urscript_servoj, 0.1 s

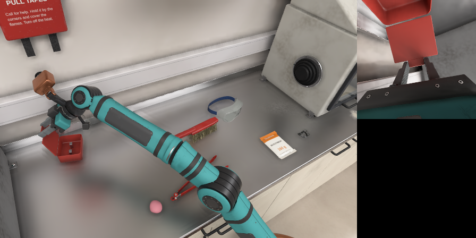R joints 60 41 39 38 60 -50, 709 -893 149, 76 -25 -60, 31 95 0, 40. Camera 650 -107 876, -41 -58 -70, -86 51 7
servoj([1.0521, 0.7207, 0.6890, 0.6694, 1.0536, -0.8717])
rq_move(162)

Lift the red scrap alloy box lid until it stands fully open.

servoj([1.0505, 0.7245, 0.6850, 0.6648, 1.0539, -0.8690])
rq_move(165)
